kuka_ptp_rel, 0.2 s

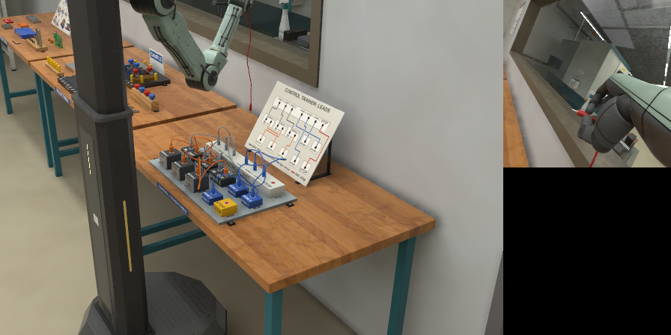R joints -26 31 107 27 -69 -7, 652 422 497, 28 54 -79, 61 54 58, 0, tips 24 46 128, 24 70 131, 8 54 75, -13 51 68. Torso joints 735. Base. Camera -720 -1841 1078, 48 76 -44, 85 -53 1

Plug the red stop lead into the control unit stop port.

GRIP(0.5)
